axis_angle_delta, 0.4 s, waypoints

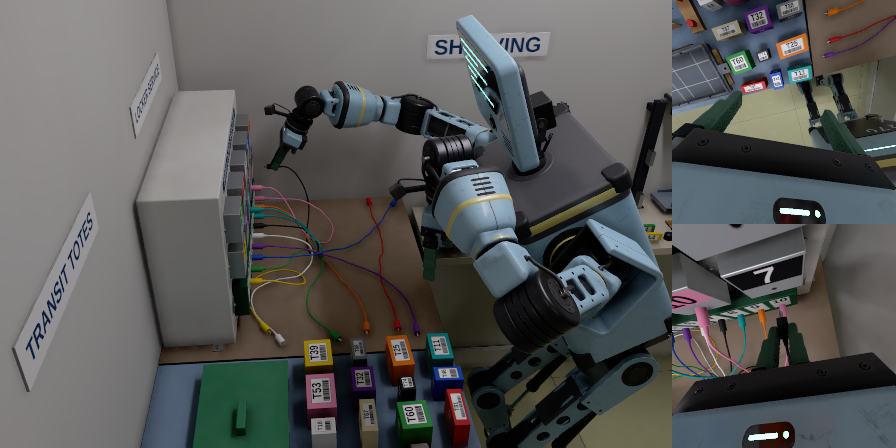R 669 -475 191, 49 1 -87, -1 -100 -2, 14. L 356 214 334, 0 0 -100, -48 -88 0, 110. Base. Camera 626 1227 1056, -6 -84 -53, -100 8 -1

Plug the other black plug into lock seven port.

right position: 1.3 0.0 -0.2; rotation: -0.42 -0.89 -0.18 0.3; gripper: 0.0
left position: 0.0 0.0 0.0; rotation: 0.08 -0.26 0.96 0.1
base: 0.0 0.0 0.0
